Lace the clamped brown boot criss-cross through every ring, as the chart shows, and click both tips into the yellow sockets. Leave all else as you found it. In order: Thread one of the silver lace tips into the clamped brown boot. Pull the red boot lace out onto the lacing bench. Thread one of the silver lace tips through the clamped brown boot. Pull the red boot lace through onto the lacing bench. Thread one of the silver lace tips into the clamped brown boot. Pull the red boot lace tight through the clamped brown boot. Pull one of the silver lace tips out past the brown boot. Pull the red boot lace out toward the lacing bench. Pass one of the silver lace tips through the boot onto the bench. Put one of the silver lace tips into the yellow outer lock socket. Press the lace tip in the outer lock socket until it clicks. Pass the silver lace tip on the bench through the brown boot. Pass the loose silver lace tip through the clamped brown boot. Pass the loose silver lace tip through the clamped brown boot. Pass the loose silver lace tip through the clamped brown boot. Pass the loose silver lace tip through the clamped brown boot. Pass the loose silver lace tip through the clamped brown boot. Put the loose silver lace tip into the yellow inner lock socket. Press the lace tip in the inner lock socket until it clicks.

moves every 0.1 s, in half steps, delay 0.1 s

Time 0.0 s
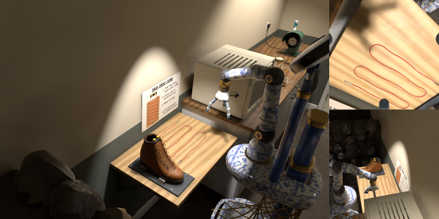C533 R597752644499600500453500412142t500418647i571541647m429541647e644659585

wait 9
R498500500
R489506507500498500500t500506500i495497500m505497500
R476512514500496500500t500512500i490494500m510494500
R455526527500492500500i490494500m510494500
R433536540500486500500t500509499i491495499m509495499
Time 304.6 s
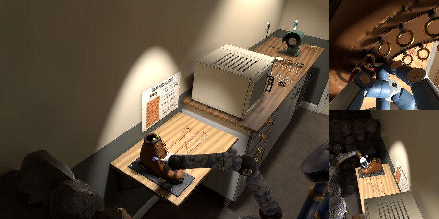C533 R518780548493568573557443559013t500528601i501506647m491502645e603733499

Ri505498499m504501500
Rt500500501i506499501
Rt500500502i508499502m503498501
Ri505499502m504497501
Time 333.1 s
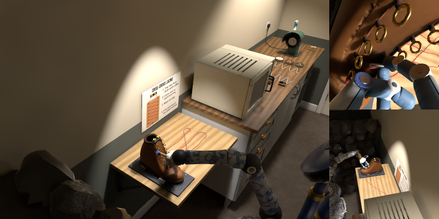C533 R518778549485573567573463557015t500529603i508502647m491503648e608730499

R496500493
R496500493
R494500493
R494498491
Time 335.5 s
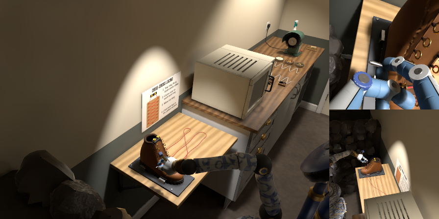C533 R502771529446559560578507563014t500529603i506503647m490501648e616726494

R450508481502496500500
R473504488504490493500
R493502497510482483500e493504512
R507498503516470472500
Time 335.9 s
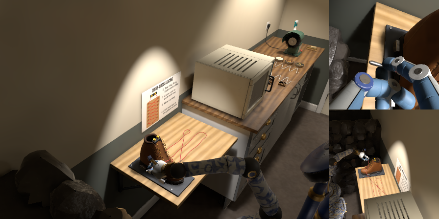C533 R491773525446560559576504565014t500529603i506503647m490501648e605731493

R511500504522460462500
R513500501528448452500
R515500503532436445500
R515500505536430442500
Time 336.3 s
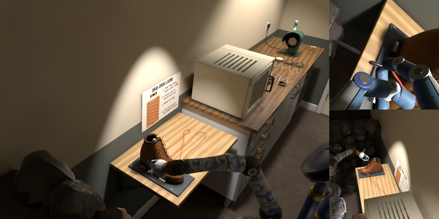C533 R492774525446565554553476581014t500529603i506502647m490501648e607731497

R515502505536426442500
R515502505536424444500
R518500506535422447500
R515500505537422448500
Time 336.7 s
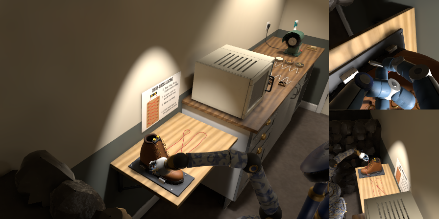C533 R496774526448573545492444582014t500528603i506502647m490501648e609730501

R515500505540422450500
R514500505550424449500
R512496509560428447500e492506508
R509494510569432445500e484510502
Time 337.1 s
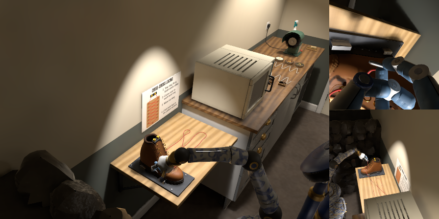C533 R499774527452578540434438542014t500529603i506502647m490501648e610730504

R509494512571436444500
R511496512566436448500
R514496515555434454500
R515498521537432473500
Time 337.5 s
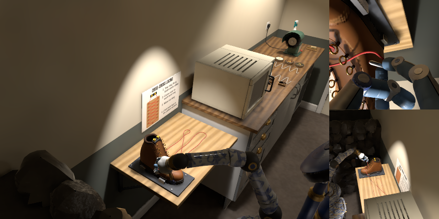C533 R501773529458571556409464477014t500529603i506502647m490501648e608731504

R518500523519430492500
R520504524511430502500
R518504523508432508500
R515504519509442514500
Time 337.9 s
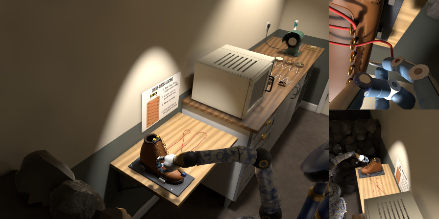C533 R504773534439566545430483431014t500529603i506502647m490501648e623725504

R512502518510456516500
R507500513509470512500
R504498509506480507500
R501500504
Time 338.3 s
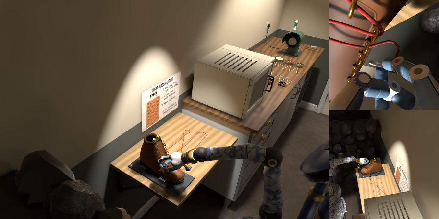C533 R506774536422557526458484411014t500529603i506502647m490501648e633722504

hold
hold
hold
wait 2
R500502502506504501500
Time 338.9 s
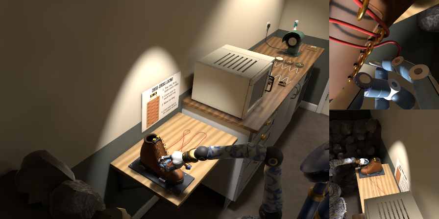C533 R506774537420556523462484409014t500529603i506502647m490501648e634722505

R500504502515506501500
R500506500522510499500
R499504504526512498500
R501500504520508499500
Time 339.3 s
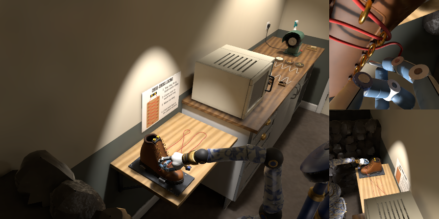C533 R506775537421553531459492409014t500529603i506502647m490501648e632722501

R504498507510504500500
R506496509
R508498508
R508498508
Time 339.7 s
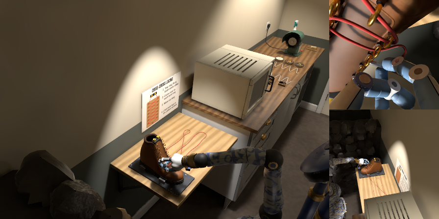C533 R507775539423550539455501411014t500528603i506502647m490501648e632722499

R508498508
R508498508
R508498508
hold
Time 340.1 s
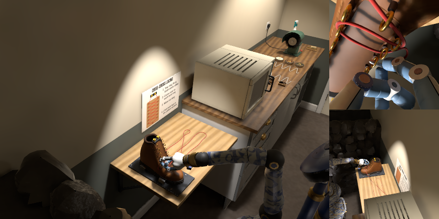C533 R508774541423550539455501411014t500529603i506503647m490501648e633722499

hold
hold
R500502500507502494500
R498502500516504488500
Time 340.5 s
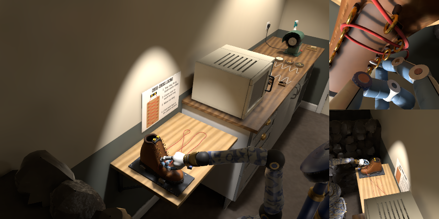C533 R509774541423550539455501411014t500529603i506503647m490501648e633722499

R496502501519506485500
R497502503518506488500
R499502502510504491500
Rt500500498i503501500m506505497
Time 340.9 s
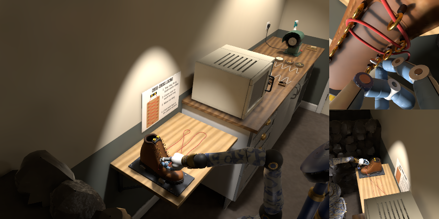C533 R509774541429552547453515413014t500529603i505504646m490501648e631722499

Ri505501500m507508496
Rt500500499i507501500m509511496
Rt500500501i507500501m512508494
Ri505498502m511502495
